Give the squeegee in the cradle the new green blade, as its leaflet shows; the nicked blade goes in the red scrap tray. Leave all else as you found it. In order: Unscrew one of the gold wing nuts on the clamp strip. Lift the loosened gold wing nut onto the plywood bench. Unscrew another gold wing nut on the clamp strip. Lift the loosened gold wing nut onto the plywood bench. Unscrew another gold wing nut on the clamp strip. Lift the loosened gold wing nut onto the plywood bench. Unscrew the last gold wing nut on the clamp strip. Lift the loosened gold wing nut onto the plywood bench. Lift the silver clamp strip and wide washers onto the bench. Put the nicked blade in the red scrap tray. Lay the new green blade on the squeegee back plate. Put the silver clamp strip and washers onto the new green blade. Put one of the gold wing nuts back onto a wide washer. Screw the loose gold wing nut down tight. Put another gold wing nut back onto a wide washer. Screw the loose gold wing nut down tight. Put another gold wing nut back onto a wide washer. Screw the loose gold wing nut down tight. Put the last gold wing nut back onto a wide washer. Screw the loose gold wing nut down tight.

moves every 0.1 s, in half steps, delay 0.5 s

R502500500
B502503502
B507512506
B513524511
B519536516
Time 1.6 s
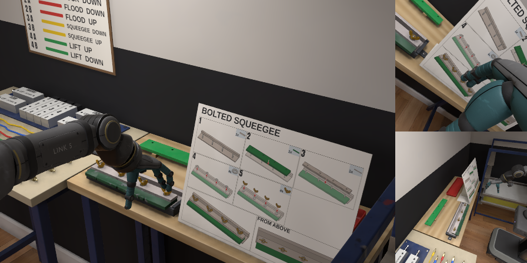C527 R472650475500600500572500570081t513490603i518589604m503590605e416596387

B524545521
B527551524
B529555526
B529556526
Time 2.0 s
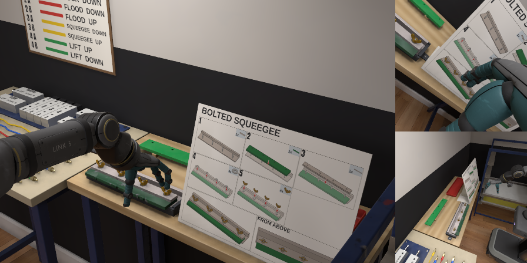C527 R470650479500600500571500570081t513490603i518589604m503590605e416596389

B528553525
B525548523
B521540519
B516530514
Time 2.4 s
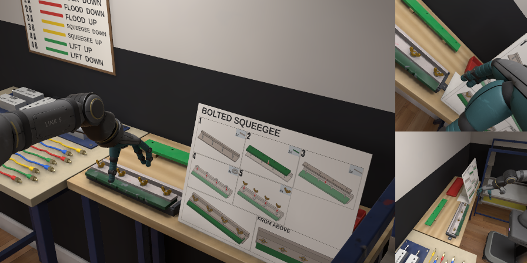C527 R457650504500600500566500575081t513490603i518589604m503590605e409596409

B510519509
hold
hold
hold
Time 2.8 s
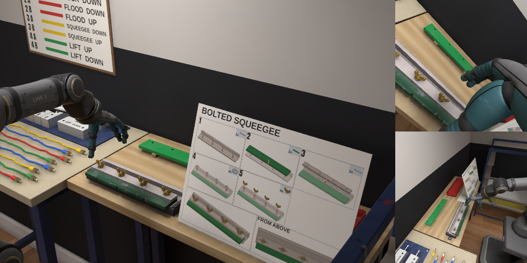C527 R440650532500600500561500579081t513490603i518589604m503590605e399596434

hold
hold
hold
hold
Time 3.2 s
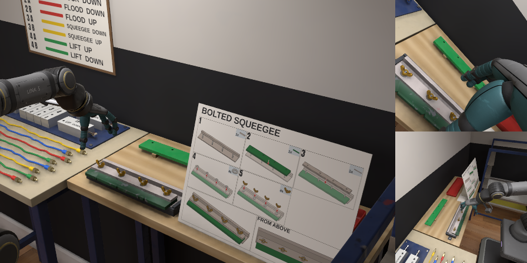C527 R435650540500600500559500581081t513490603i518589604m503590605e395596443

E489501
E464502
E430504
E398506
E375508
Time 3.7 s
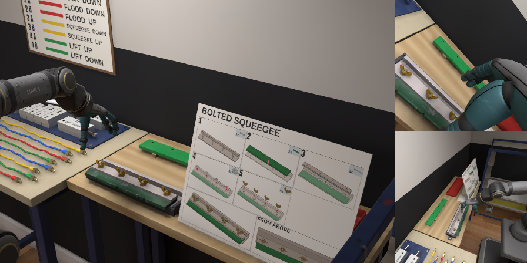C527 R435650539500600500559500581081t513490603i518589604m503590605e395596443

E368509
E376508
E400507
E435504
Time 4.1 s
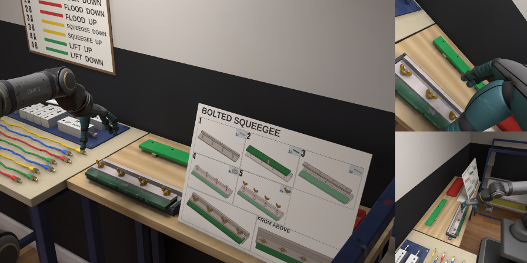C527 R435650539500600500559500581081t513490603i518589604m503590605e395596443

hold
hold
hold
hold
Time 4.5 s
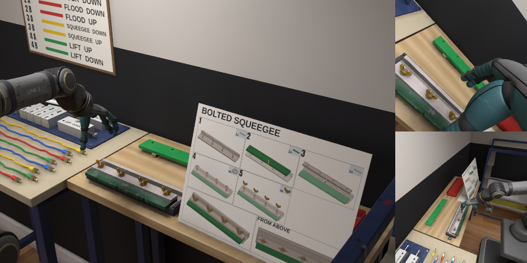C527 R435650539500600500559500581081t513490603i518589604m503590605e395596443

hold
hold
R521504495t500501501i500499501m500498500
R543508489t500507501i500493501m500493500
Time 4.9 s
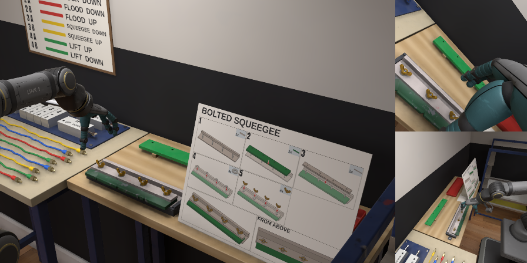C527 R435650539500600500559500581081t513490603i518589604m503590605e395596443

R574516480t500511501i500488501m500488500
R596520473t500514501i500490500m500488500
R613522471t500507500i500494499m500489500
R620524468t500505500i500500499m500495500
R620524468t500503500i500497500m500497500
R614524469t500514500i500492500m500497500
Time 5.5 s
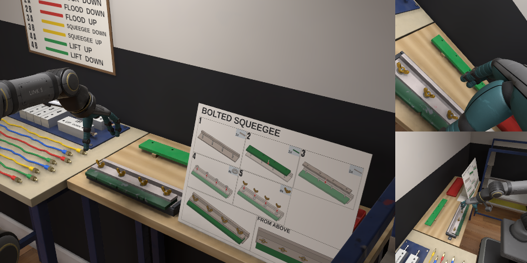C527 R438650538500600500559500581081t513492604i518586605m503587605e395596443

R596520473t500502500i500499500m500499500
R574516480t500507500i500496500m500497500
R544508487t500495500i500502500m500501500
Rm500501500
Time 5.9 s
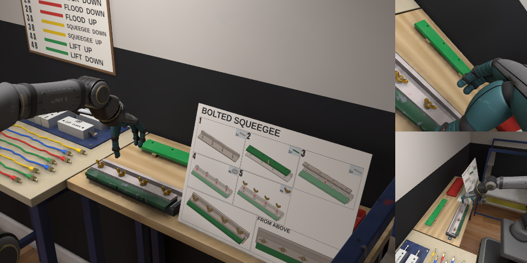C527 R457654533500600500559500581058t513504605i518576606m503574605e399596447

hold
hold
hold
R502502501
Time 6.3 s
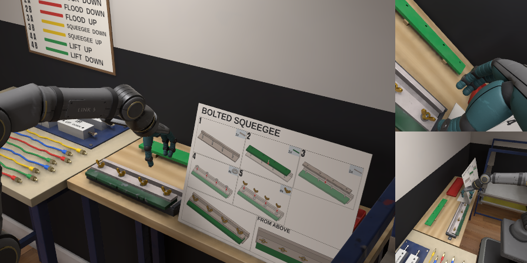C527 R475658528500600500559500581049t513511605i518572606m503572605e404597454

R502510501e500510500
R502526501e500528500
R500544500e500544500
R500554500e500550500
R500554500e500550500
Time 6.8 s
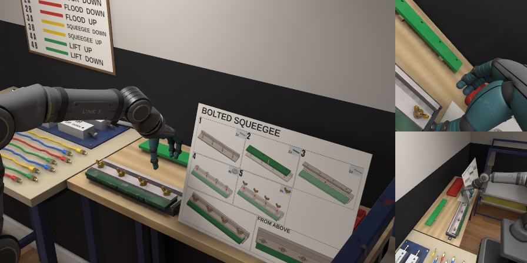C527 R477659527500600500559500581053t513507605i518572606m503572605e405598455

R501544498e500548500
R503526500e498534499
hold
hold
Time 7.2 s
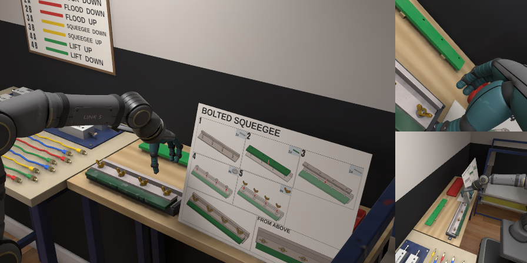C527 R477663527500600500559500581053t513507605i518572606m503572605e405602455

hold
R500502500
hold
hold
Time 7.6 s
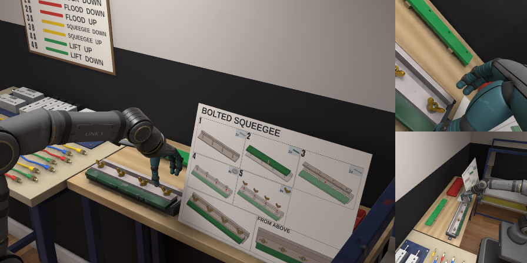C527 R477671527500600500559500581053t513507605i518572606m503572605e405611455

R506504509
R515510521
R519526529
R519542529
R514548522
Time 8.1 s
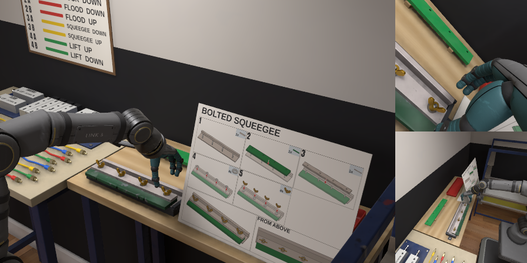C527 R477672527500600500559500581053t513507605i518572606m503572605e405610455

R509542511
R503528502
hold
R500504500
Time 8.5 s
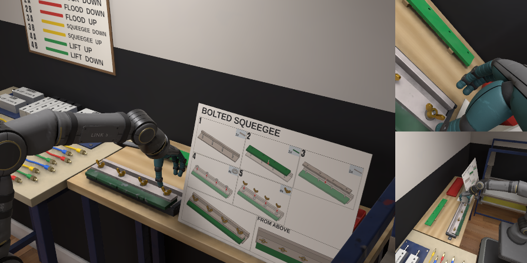C527 R479674531500600500559500581053t513507605i518572606m503573605e407611458

hold
hold
R514498501
R528498503
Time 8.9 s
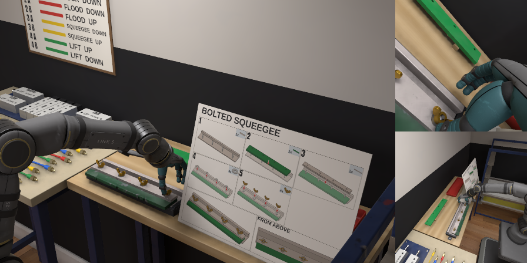C527 R481681533500600500559500581053t513507605i518572606m503573605e410613462

R536498511
R531498522
R518498530500502500500
R505498534t499505500
R489500532t500506500
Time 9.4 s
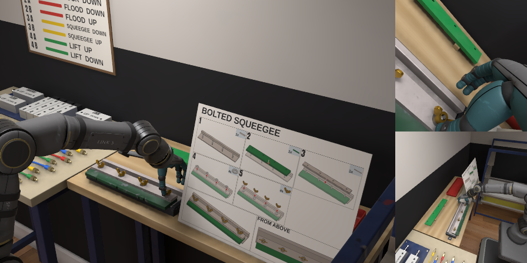C527 R481682533500600500559500581053t513507605i518572606m503573605e410613462

R478498526t501506500
R469500515t502506500
R468500504t503505500
R467500491t504502500
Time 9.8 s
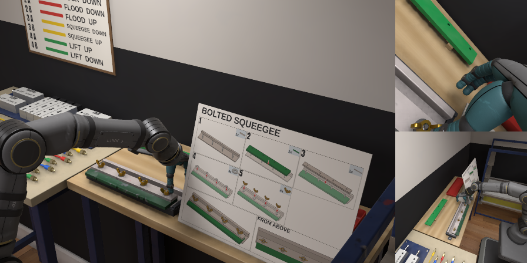C527 R486681537500600500560501580058t512502604i518572606m503573605e414616467

R471500479t504499500
R480500470t504497500
R493500465t503495501
R505500466t502494501
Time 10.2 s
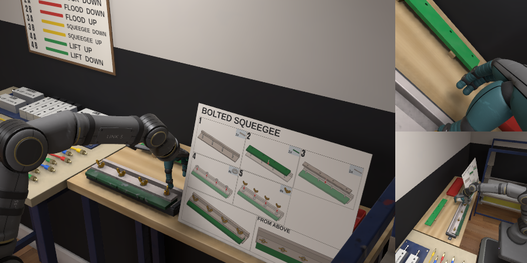C527 R483681541500600500560500580052t510507604i518572606m503573605e413615468

R517500470t500493500
R526500477t498493500
R532498486t496494500
R534498500t495495500
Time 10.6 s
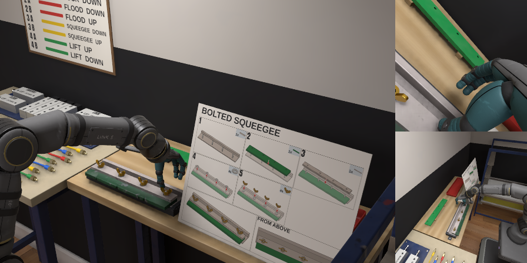C527 R478681537500600500560500580048t514512604i518572606m503573605e409613463

R533500512t494497499
R530500524t493500499
R520498530
R508498533t495506500
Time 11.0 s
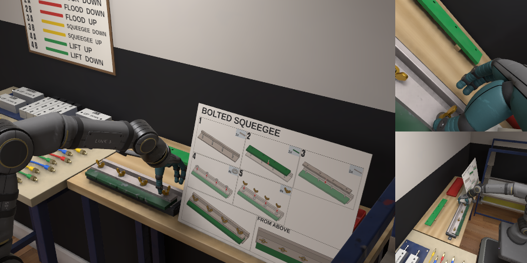C527 R480681533500600500560500580052t518508605i518572606m503573605e409613461

R495498534t497506500
R483500530t499507500
R475500521t502507500
R469500509t504507501
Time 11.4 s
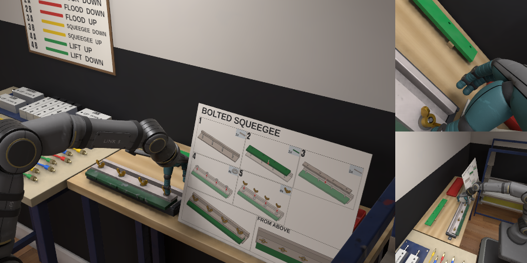C527 R486681535500600500560501580060t513500604i518572606m503573605e414615466

R467500498t506506501
R469500485t507503501
R473500476t508500501
R485500467
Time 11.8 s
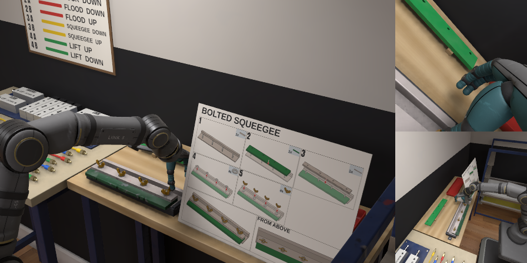C527 R485681539500600500560500580058t507502604i518572606m503573605e414616468

R496500465t505495500
R509500467t503493500
R522500474t500492500
R530500482t498492500
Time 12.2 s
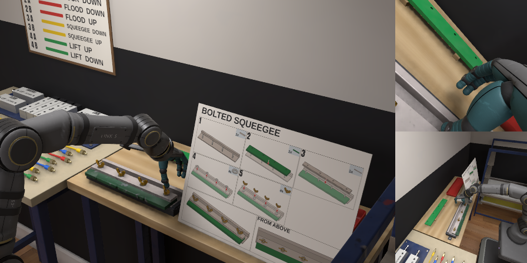C527 R480681540500600500560500580048t509512604i518572606m503573605e411614466

R535500493t495493500
R535500506t494495500
R533498519t493497499
R524500528t492500499
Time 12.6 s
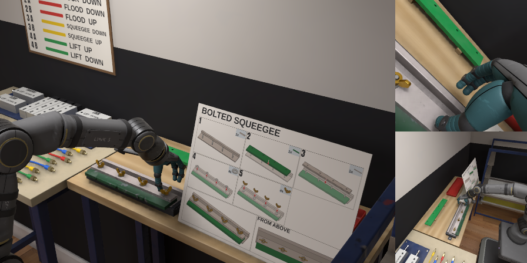C527 R478681534500600500560500580048t518512605i518572606m503573605e409612461

R515498533t493504500
R501498536t494506500
R489500532t497507500
R478500524t500508500
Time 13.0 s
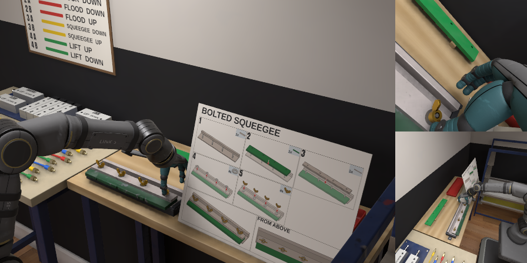C527 R483681533500600500560500580057t518502605i518572606m503573605e411613463

R472500514t503508501
R468498504t506507501
R472500494t507505501
R496500492t508502501
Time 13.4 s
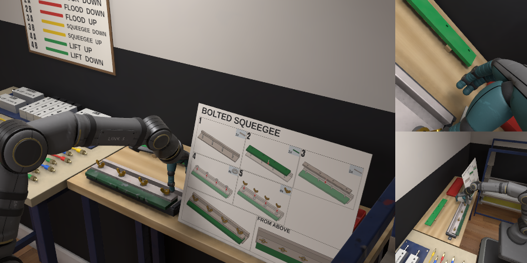C527 R486681538500600500560501580060t509500604i518572606m503573605e414616467

R524502495t508499501
R530502497t506497500
Rt501496500
R506498499t498497500
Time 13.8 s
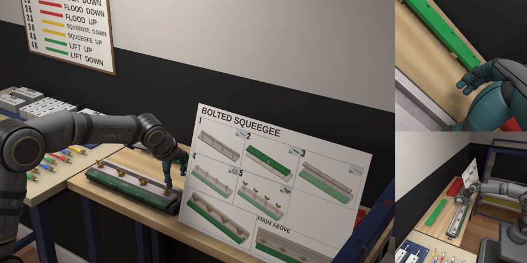C527 R482681540500600500560500580052t506508604i518572606m503573605e412615467

Rt498497500
hold
R500500500t499499500
R488500503
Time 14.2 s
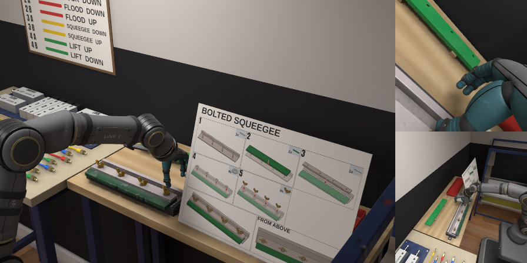C527 R484681540500600500560501580050t515509605i518572606m503573605e413615467

R475500504
R468498497
R470500483
R478500472
R489500467t502496500
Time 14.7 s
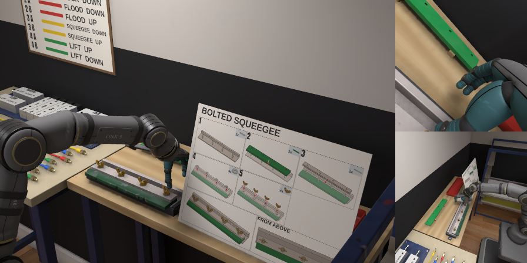C527 R484681540500600500560500580054t513506605i518572606m503573605e413615467

R503500465t502494500
R515500469
R526500477t498494499
R533500489t497495499
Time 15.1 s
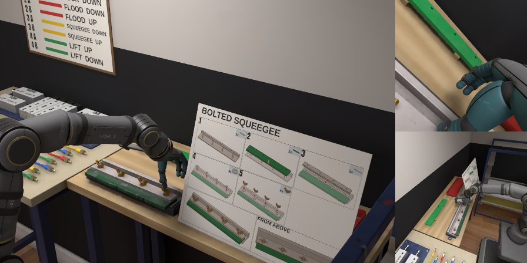C527 R480681539500600500560500580050t511509605i518572606m503573605e410614465

R536500501500498500500t496496499
R535500513t495498500
R527500524t495501500
R519500531t495503500
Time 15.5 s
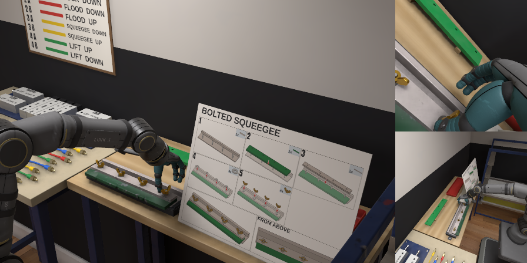C527 R479681534500600500560500580052t516508605i518572606m503573605e409612461

R504500535t496506500
R493500534t498507500
R480498528t500507500
R474498518t502507501
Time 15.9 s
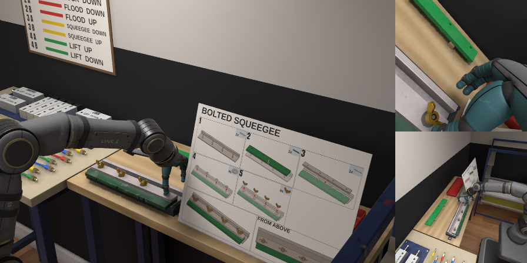C527 R485681534500600500559500580060t515500604i518572606m503573605e413614465

R468500507t504506501
R466500495t506505501
R470500483t507502500
R476500472
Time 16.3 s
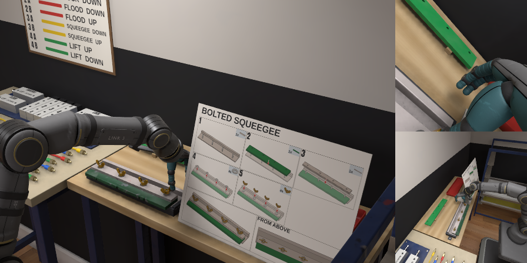C527 R486681539500600500559500581058t508502604i518572606m503573605e414616467

R487500466t505496500
R499500464t503494501
R513500468t501492501
R522500474t499492500
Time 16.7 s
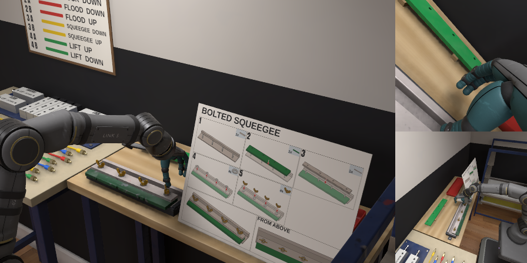C527 R481680541500600500559500581050t508510604i518572606m503573605e412615466

R531500485t497493500
R535500496t496494499
R536500509t495495499
R531500518t494498499
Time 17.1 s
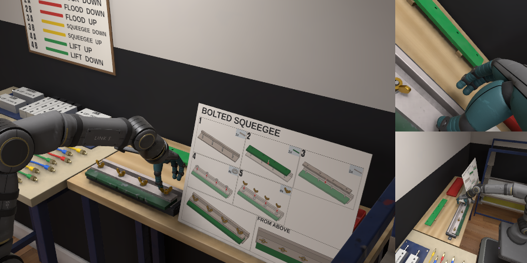C527 R478680536500600500559500581047t516512604i518572606m503573605e409613462

R523498529t493501500
R514498532t493504500
R500500534t498505500
R488500531t501504501
